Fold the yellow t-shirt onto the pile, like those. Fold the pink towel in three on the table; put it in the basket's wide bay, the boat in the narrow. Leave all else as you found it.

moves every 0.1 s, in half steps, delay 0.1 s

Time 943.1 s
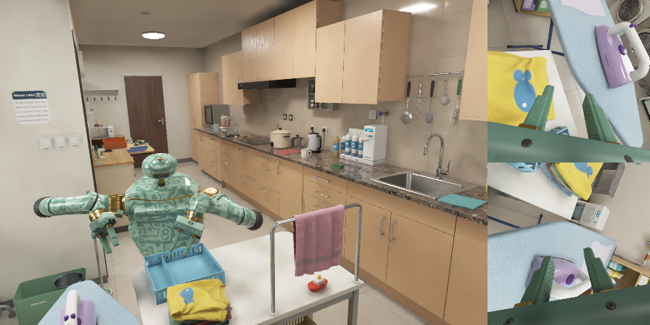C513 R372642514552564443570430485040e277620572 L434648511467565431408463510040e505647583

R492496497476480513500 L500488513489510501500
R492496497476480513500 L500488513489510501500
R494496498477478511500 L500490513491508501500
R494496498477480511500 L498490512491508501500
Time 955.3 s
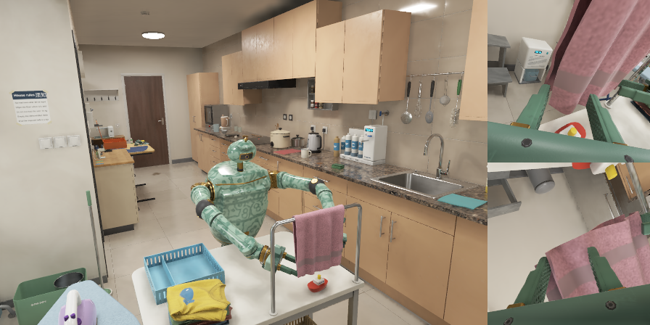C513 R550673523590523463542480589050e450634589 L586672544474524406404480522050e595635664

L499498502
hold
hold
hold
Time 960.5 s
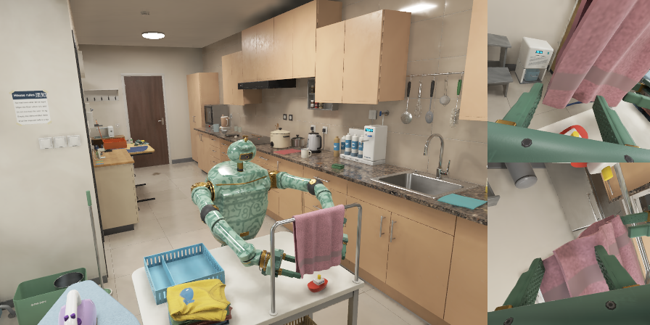C513 R550673523596514476526484595068e455641590 L587672542475524406404480521068e593635661

R499498506497490494500
R498500504499496497500
hold
hold
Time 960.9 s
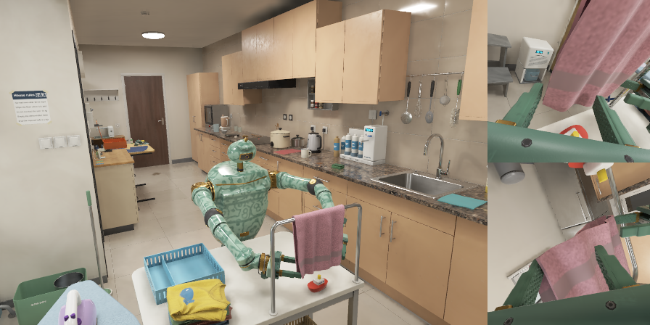C513 R550673523598511482519486597068e459647592 L587672542475524406404480521068e593635662

hold
hold
hold
hold
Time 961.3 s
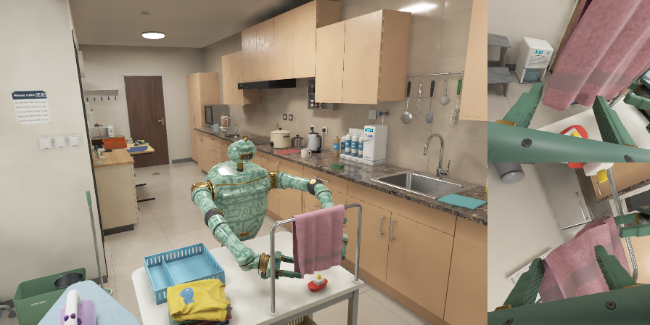C513 R550673523598511482519486597068e459647592 L587672542475524406404480521068e593635662

hold
hold
hold
hold
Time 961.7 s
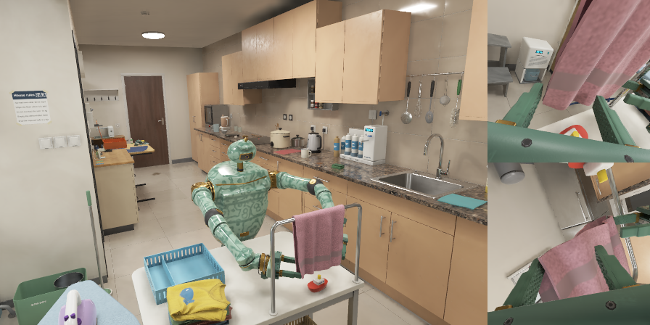C513 R550673523598511482519486597068e459647592 L587672542475524406404480521068e593635662

hold
hold
hold
hold
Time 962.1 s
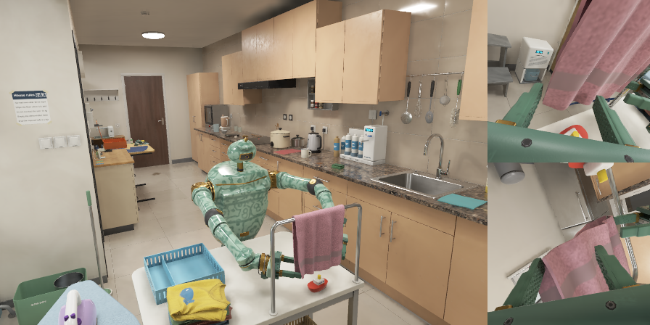C513 R550673523598511482519486597068e459647592 L587672542475524406404480521068e593635662

R499498502500500500484
R496498503500500500472
hold
R496498503500500500488
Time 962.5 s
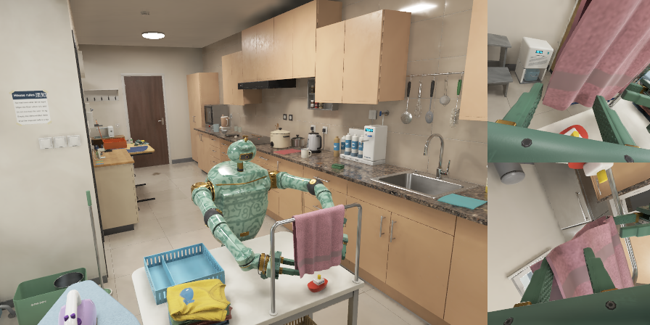C513 R550673523598511482519486597040e458647592 L587672542475524406404480521068e593635662

R498498504
R496498503500500500492
R496498503
R496498503500500500492
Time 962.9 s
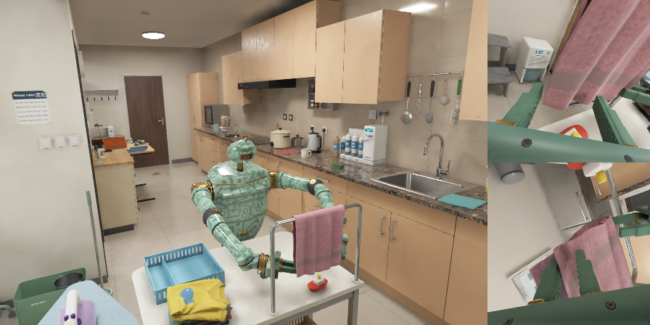C513 R549673523598511482519486597020e457646591 L587672542475524406404480521068e593635662

R496498503
R496498503498500499494
R496498503498500499488
R496498503500500500500
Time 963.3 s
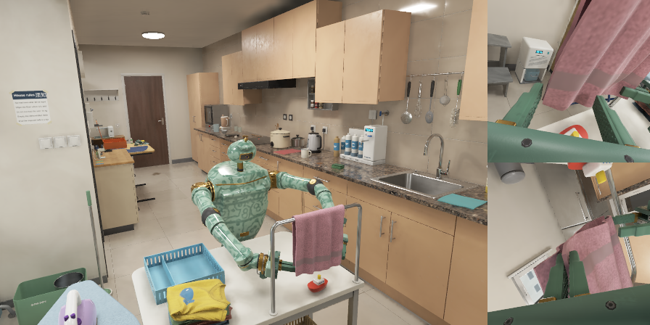C513 R549673524598510482519486597003e456645591 L587672542475524406404480521068e593635662

hold
hold
hold
hold
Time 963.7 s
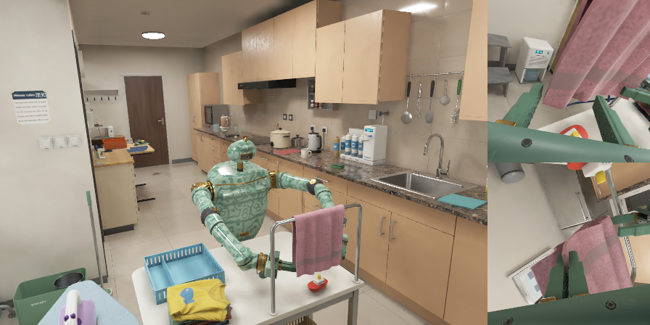C513 R549673524598510482519486597003e455645590 L587672542475524406404480521068e593635662

hold
hold
hold
hold
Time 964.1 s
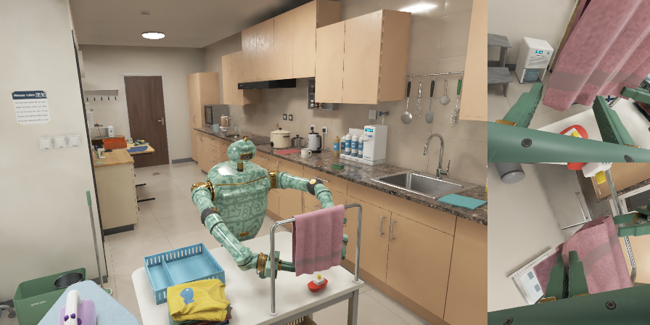C513 R548673524598510482519486597003e455645590 L587672542475524406404480521068e593635662

hold
hold
hold
R498498504 L499498502500502500494
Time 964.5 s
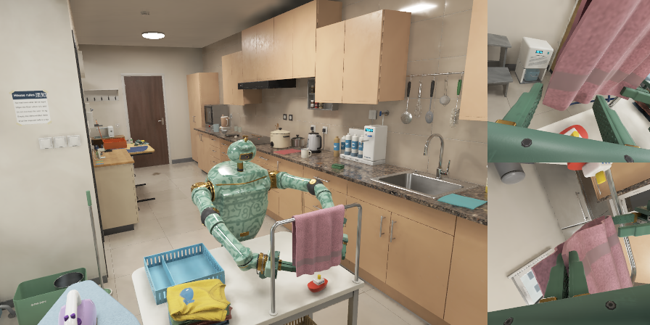C513 R549673524598510482519486597003e455645590 L587672542475524406404480521068e593635662

R496498507 L503498508498502499500
R493498510502502501500 L505496516498502499500
R489496517504504502500 L508498524497504501500
R485492524503504504500 L508496531496506500500
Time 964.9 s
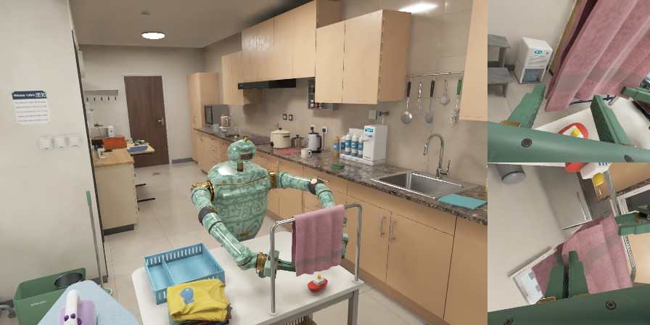C513 R548673525598511481520485597003e452643590 L587672544473523407405480523062e594635663

R481490533503504504500e438474488 L509498539496506500500
R479486536505504503500 L510496541496506500500
R476484542510506503500 L509496543494510499500
R474480545517508502500 L507494542492512498500
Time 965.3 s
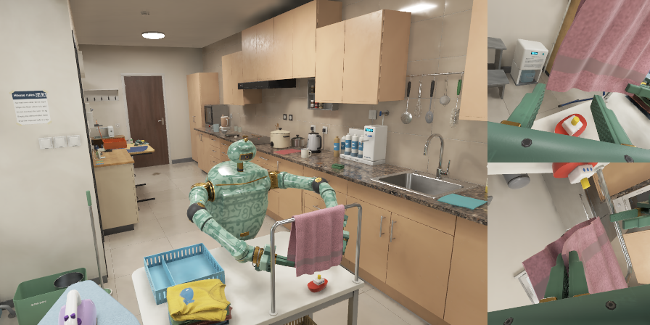C513 R544671532596514478525482595003e440638587 L590672552469520407406481527062e601635670

R472476551524510501500 L507496544491512500500e522498532
R472472551528512499500 L506496541489514499500
R472472551528510499500 L505496539490512497500
R476474546525508499500 L503498533492510498500
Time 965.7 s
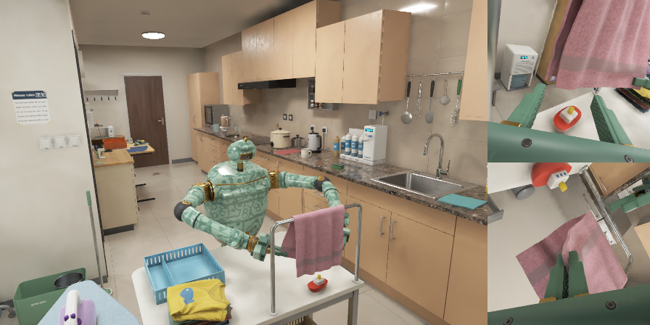C513 R538666542594518472533466588003e425635588 L591671561461514409408484537062e606635677

R482476540521506499500 L502496526494510499500
R485480528514506498500 L502496519496508500500
R490488515 L501496512
hold
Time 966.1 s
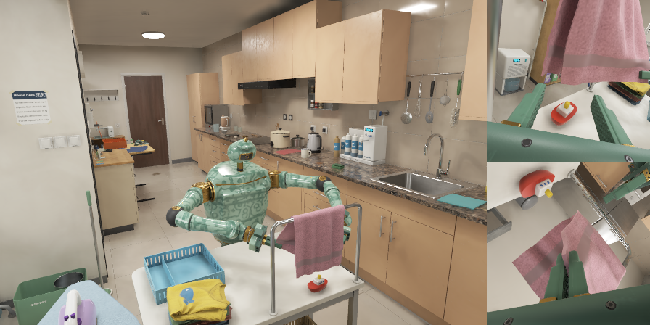C513 R534661549593522470536455581003e415642589 L592671566456511411411487543062e609636681

hold
hold
hold
R499498502
hold
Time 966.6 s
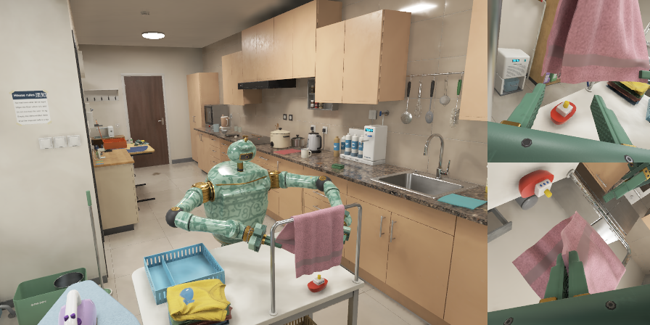C513 R534661549593521470536455581003e414643590 L592671566455511411411486543062e609636681

hold
hold
hold
hold
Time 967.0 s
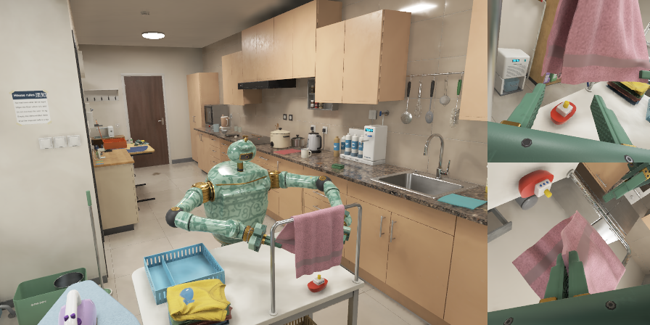C513 R534661549593521470536455581003e414643590 L592671566455511411411486543062e609636681

L491500491498504499507
L481504481496506498513
L474506473496508500500
L471506469496510500505
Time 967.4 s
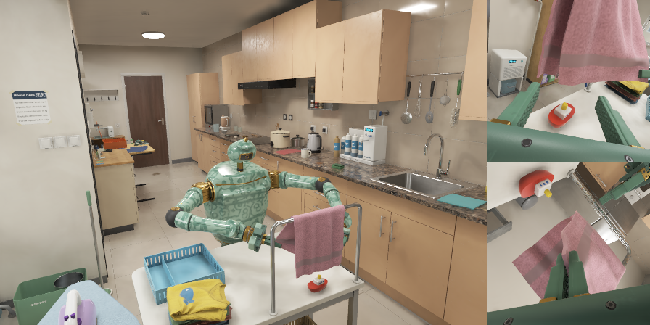C513 R534661549593522470536455581003e414643590 L589671563453510412412488546075e608637679

L472504467496510500500
L470504466496510500500
L470502466496510500500
L472502467496508500500
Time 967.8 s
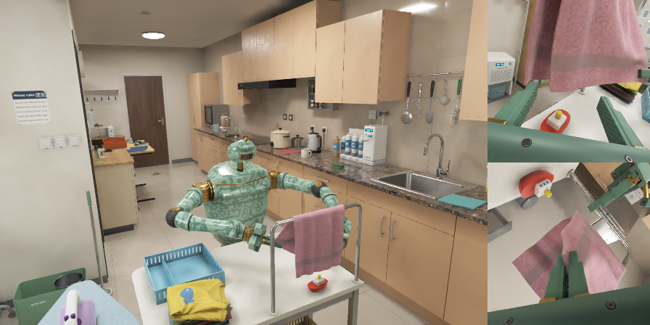C513 R534661549593522470536455581003e414643590 L583673556446507416416489553080e601641669

L474502471496506498500
L478500473498504499500
L482500475
L484500478497502501500
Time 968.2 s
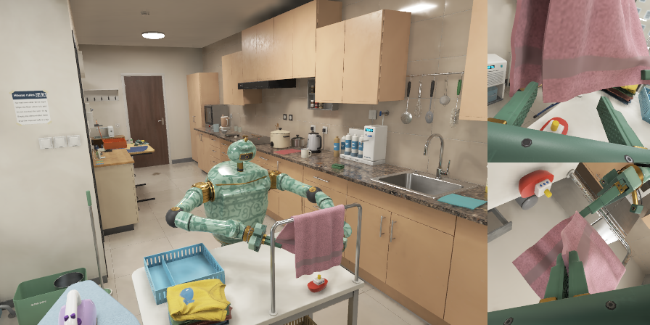C513 R534661549593522470536455581003e414643590 L578673549442506419419490557080e592645661

L488500485
L490498488
L495498493500500500500
hold
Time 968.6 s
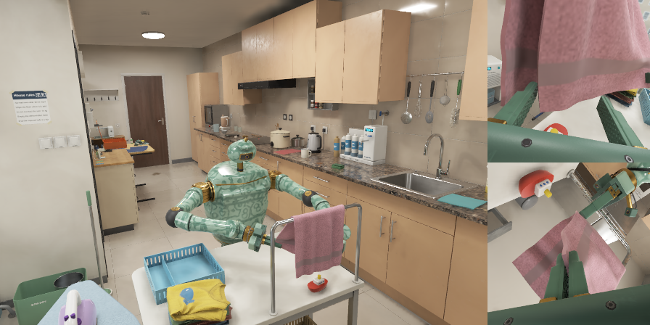C513 R534661549593521470536455581003e414643590 L575673546441505419419491558080e585649656

hold
hold
hold
L497498505500502500492
L494498511500504500484
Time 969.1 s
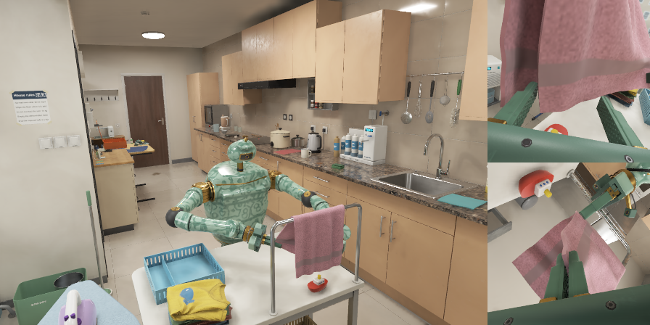C513 R534661549593521470536455581003e414643590 L575673546441505419419491558080e584650655

L494496512
L493496514500504500492
L496494516500506500500
L498494517500506500492
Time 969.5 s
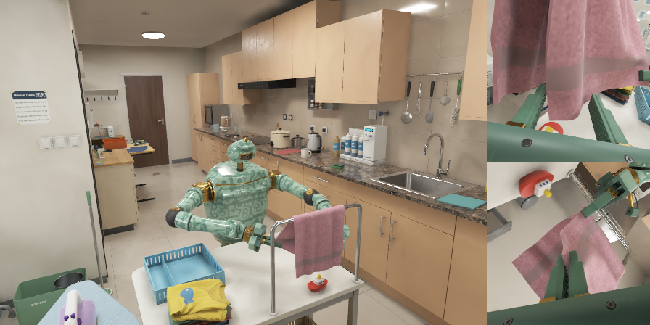C513 R534661549593521470536455581003e414643590 L574673548439505421421491561056e587648657

L499492520500506500500
L501492521498506499491
L502492519498506499500
L500492518499506502490
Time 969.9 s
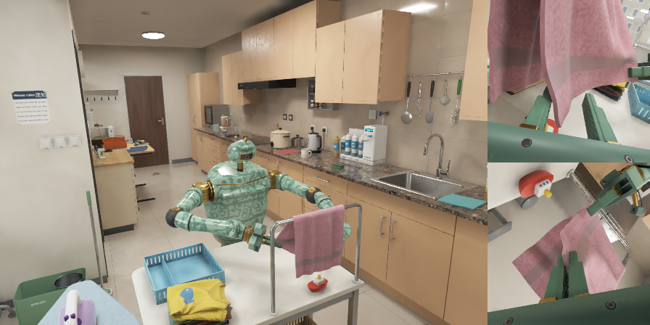C513 R534661549593521470536455581003e414643590 L574672552435504424424491564039e590646660

L502492519499506502500
L503492520500506500491
L503490520500508500500
L504490518500508500500
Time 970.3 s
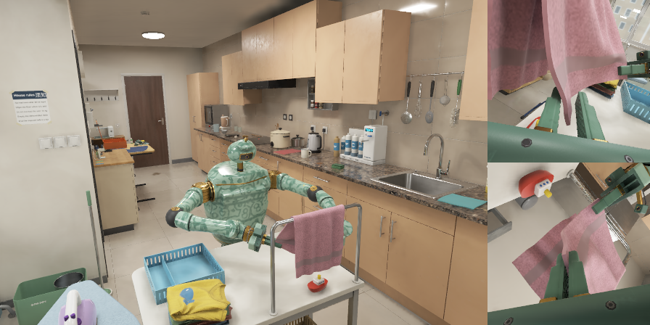C513 R534661549593521470536455581003e414643590 L575670556432504427427491567020e593644662

L501494512
hold
hold
hold
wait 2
